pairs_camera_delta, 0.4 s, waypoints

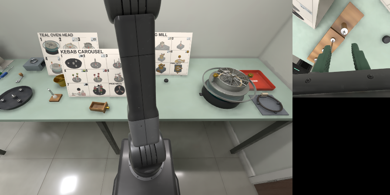R -29 -197 738, 0 64 76, 71 -54 45, 38. Base. Head 0 50. Camera 1506, 0 -64 -77

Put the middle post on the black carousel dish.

position x=+7 y=+61 z=+84 rotation rx=+0.4 ry=-0.7 rz=-0.8
